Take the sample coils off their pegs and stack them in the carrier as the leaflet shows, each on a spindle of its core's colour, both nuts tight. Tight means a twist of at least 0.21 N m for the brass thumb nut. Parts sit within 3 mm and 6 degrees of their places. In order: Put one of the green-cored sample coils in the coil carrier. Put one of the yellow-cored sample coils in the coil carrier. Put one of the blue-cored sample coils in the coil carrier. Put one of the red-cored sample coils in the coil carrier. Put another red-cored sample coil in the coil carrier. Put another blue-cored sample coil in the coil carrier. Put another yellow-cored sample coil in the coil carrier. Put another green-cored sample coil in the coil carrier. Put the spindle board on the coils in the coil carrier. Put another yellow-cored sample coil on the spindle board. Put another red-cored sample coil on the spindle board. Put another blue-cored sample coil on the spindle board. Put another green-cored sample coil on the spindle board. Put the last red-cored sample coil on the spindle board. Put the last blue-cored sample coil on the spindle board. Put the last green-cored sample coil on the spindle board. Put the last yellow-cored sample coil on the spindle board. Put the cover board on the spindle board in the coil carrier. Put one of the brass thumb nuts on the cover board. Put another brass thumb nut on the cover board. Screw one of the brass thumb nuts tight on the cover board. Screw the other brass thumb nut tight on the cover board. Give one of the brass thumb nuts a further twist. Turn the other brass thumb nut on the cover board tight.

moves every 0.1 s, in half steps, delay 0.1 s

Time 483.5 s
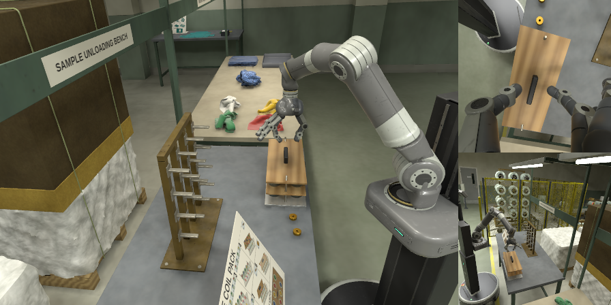C530 R561658559498599487400497494049t500463676i530624657m500535678r470624657e588557478

B466500504
B480500503
hold
hold
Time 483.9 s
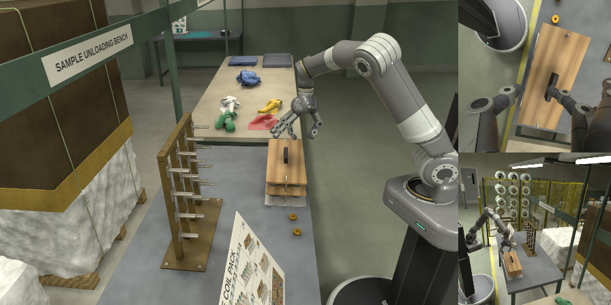C530 R575658562498599487400497493049t500463676i530624657m500535678r470624657e603557482

hold
hold
hold
hold
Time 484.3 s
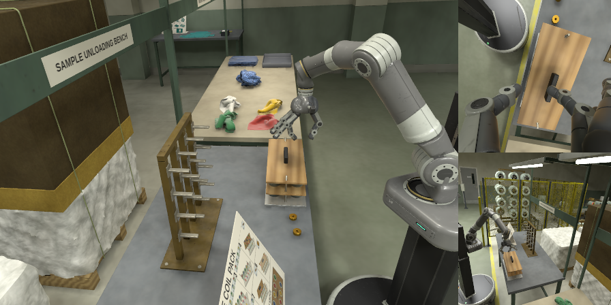C530 R574658562498599487400497493049t500463676i530624657m500535678r470624657e603557482

R498500484500498500500
R496500463500492500500
R491510435502476501500
R487526414503458503500
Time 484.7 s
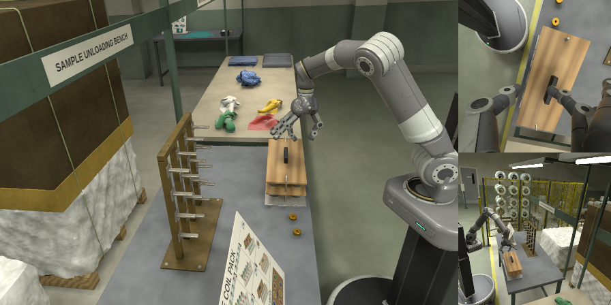C530 R574658560498599487400497491049t500463676i530624657m500535678r470624657e605555479

R485538400503444503500
R484546391503436503500
R481550387503432503500e532482462
R479552388503430503500
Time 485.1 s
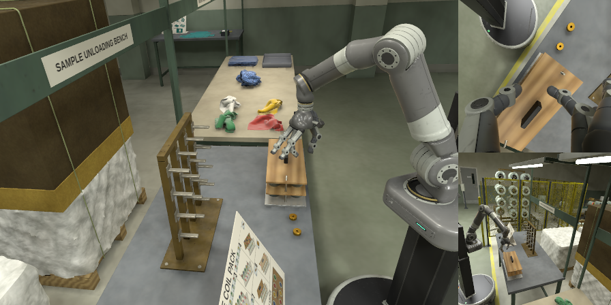C530 R570666537500599489413495452049t500463676i530624657m500535678r470624657e614549470

R478554390503428503500
R480556391503426503500
R477558392502422505500
R476562394504420506500
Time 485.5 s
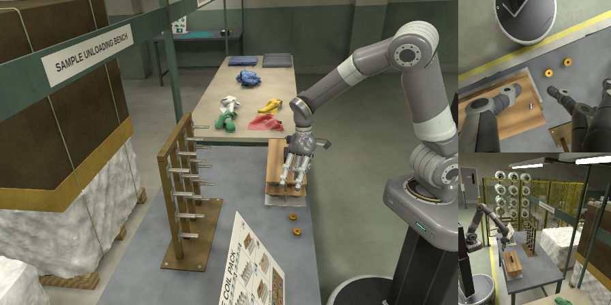C530 R566676516503600492446495416049t500463676i530624657m500535678r470624657e618547464

R475566397504418506500
R475568402504416506500
R479568419502420505500e463518480
R482566436502428505500
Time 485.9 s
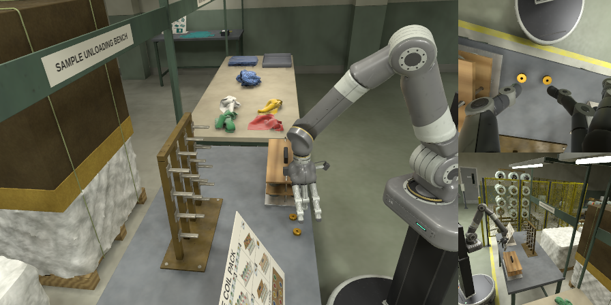C530 R560691492503600498506497400049t500463676i530624657m500535678r470624657e614549459

R488554462500450504500
R496538485500472504500
R499518497499488502500
R500506500
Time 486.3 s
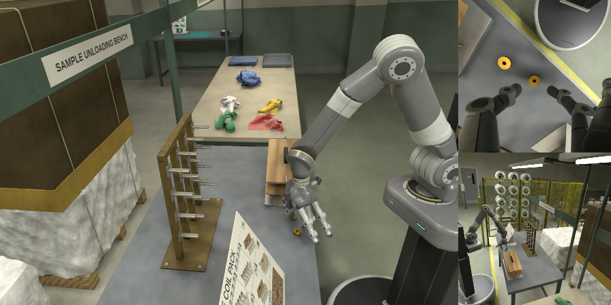C530 R557704481501600501551500414049t500463676i530624657m500535678r470624657e606553457

hold
hold
hold
hold
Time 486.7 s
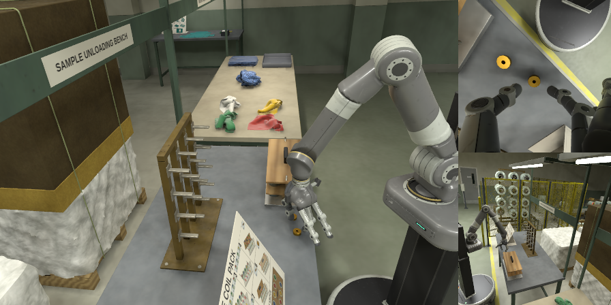C530 R557706480501600500554500416049t500463676i530624657m500535678r470624657e605554458

hold
R501500503
hold
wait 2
R501516498499500502500e493504517
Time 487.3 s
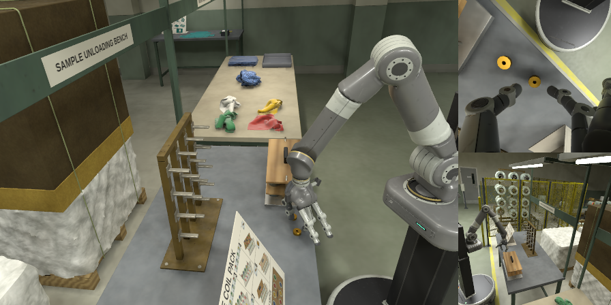C530 R557706481501600500554500416049t500463676i530624657m500535678r470624657e605554458

R501532498e482512527
R500538500e475516526
R499536497e474516524
R501530498
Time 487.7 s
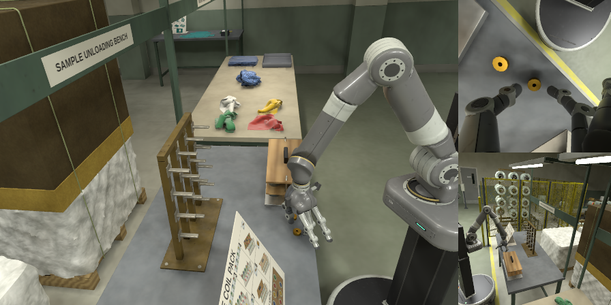C530 R557711480500600500554500416049t500463676i530624657m500535678r470624657e602556462

R500522500
R500512500
hold
hold
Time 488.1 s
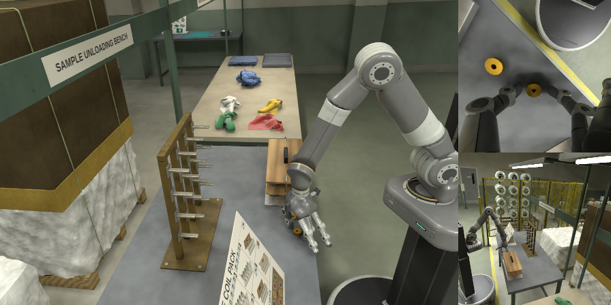C530 R557717480500600500554500416049t500463676i530624657m500535678r470624657e598559464

hold
Rt500508500m500492500
Rt500512500m500488500
Rt500512500m500488500
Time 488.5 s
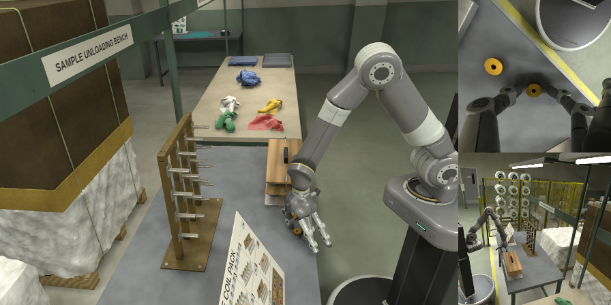C530 R557717480500600500554500416042t500466676i530624657m500532678r470624657e598559465

Rt500503500i500500501m500495499r500500501
Rt500508497i500496504m500486495r500495505
Rt500513495i500493506m500479492r500493506
R500490500i500493506r500491508
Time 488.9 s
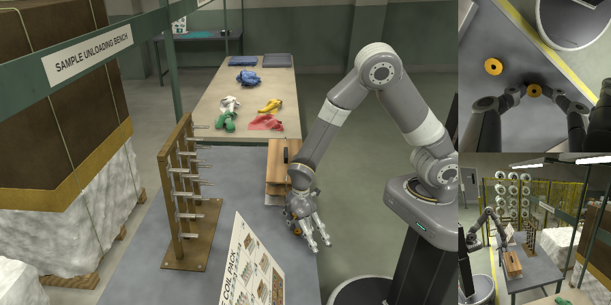C530 R557717480500600500554500416028t500473676i530624658m500524677r470624658e598559465

R500474500t500513495i500492506m500480492r500492507
R498452504500504500500t500515495i500492506m500479492r500492506
R496430514500514500500i500492506r500493505
R493416536500526500500i500492505m500478492r500495503
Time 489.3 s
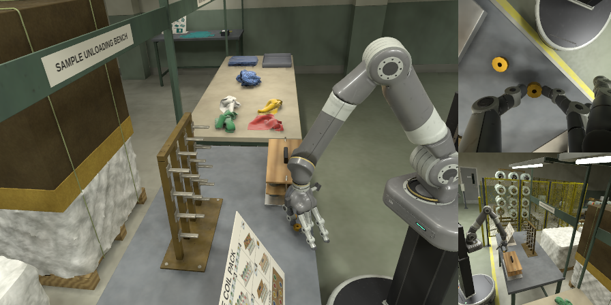C530 R557709481500600500551500414025t500474675i530613666m500523677r470611668e602555464

R489410565500534500500i500492505
R488410588501536498500i500493504
R487414599501534498500i500492504r500504498
R488416602500532500500
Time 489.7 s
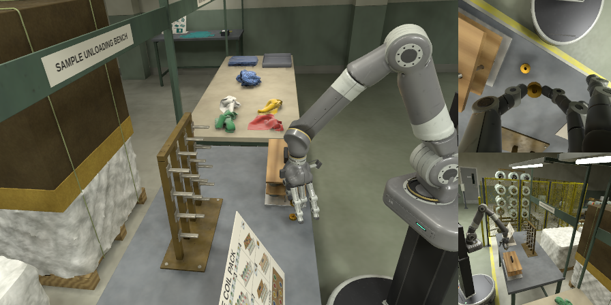C530 R555689496499600500529500404025t500474675i530604672m500523677r470603673e615548465

R490418604500528500500t500513496i500494503m500479492
R490426603501524498500i500495502
R492440595501520498500e489506515
R494470569501514498500i500497501r500499500
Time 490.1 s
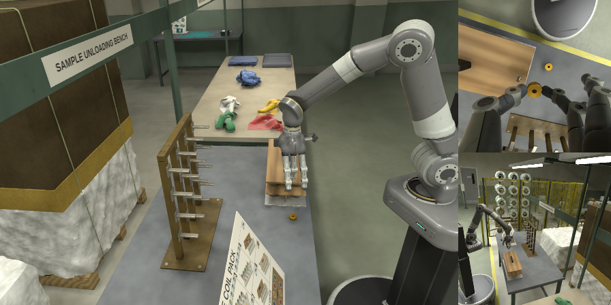C530 R553672519499600500509500400025t500474675i530596676m500523677r470608670e619547470

R496506533
R498522510m500480493r500498501
R499514502r500495503
Rr500494503
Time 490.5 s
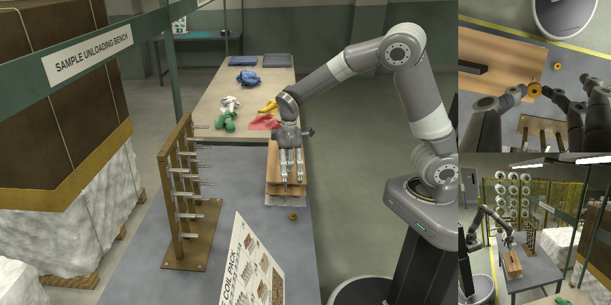C530 R552672525500600500505500400025t500474675i530595676m500523677r470606671e615549472

Rt500512496r500496502
Rm500480493r500497501
R500504500m500481493r500496501
R500512500
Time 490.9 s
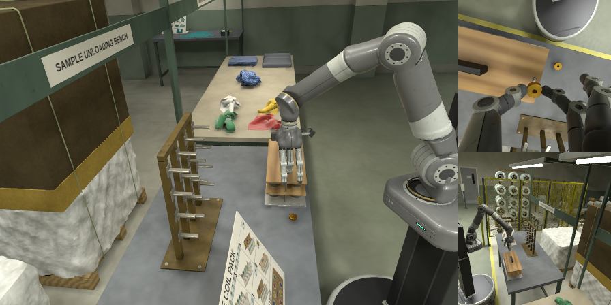C530 R552673526500600500505500400025t500474675i530595676m500523677r470600674e615549472

R502518501498502499500r500496502
R502518501
R499516502499500502500
R500514500
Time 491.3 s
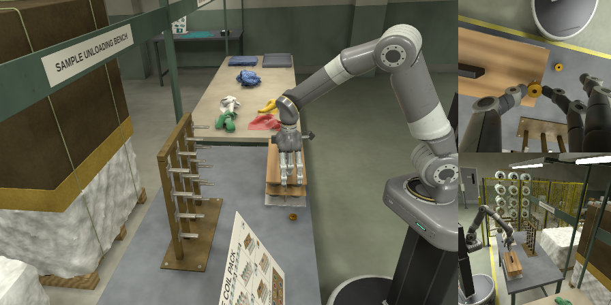C530 R552677526500600499504499400025t500474675i530595676m500523677r470595676e613550473

R502510501
hold
hold
hold
R498502499
